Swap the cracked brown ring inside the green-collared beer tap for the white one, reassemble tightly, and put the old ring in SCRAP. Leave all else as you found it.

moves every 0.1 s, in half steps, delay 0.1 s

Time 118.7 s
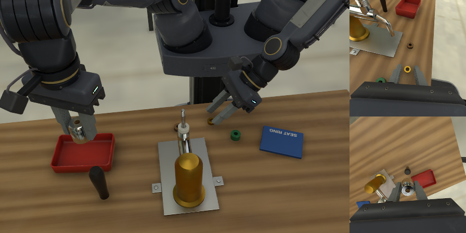C547 R454610345500600500405500532035e444574419 L519659397433572481473500596034e607560431

L496508501
hold
hold
L503498503500500500478
hold
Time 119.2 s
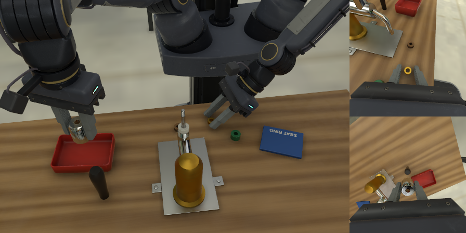C547 R454610345500600500405500531035e444574419 L517662397433572481473500596034e607564429

hold
hold
hold
hold
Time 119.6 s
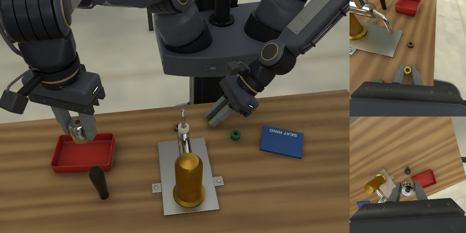C547 R454610345500600500405500532035e444574419 L517662397433572481473500596018e607563429

hold
L501498502500500500493
L501498502500500500504
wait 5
L501484502
L500466500500498500500
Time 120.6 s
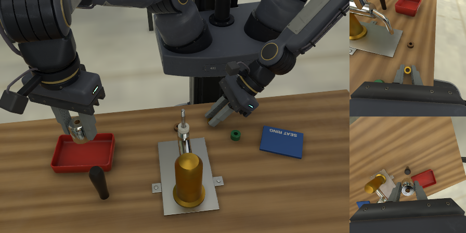C547 R454610345500600500405500531035e444574419 L517662397433572481473500596018e607563429

L499438496500496500500
L495414489500492500500
L487398477500490500500e462428565
L480396466500490500500e455438562
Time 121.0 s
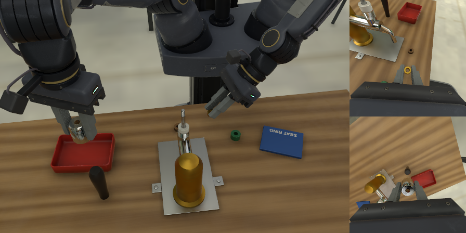C547 R454610345500600500405500532035e444574419 L517651395434572480470500595018e603553437

L476402453500488500500e446452552
L470406446498488501500e443466541
L466408439498488501500e443480528
L465416435498490501500e444492514
